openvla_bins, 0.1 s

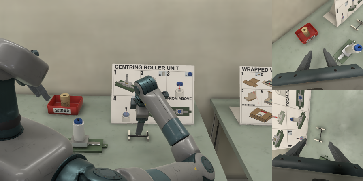R 10 132 1296, -9 56 83, 0 83 -56, 100. L -421 24 1346, 25 62 74, 82 27 -50, 50. Base. Camera 1625, 3 -90 -43

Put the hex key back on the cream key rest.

128 128 128 128 128 128 199 128 128 128 128 128 128 100 128 128 128
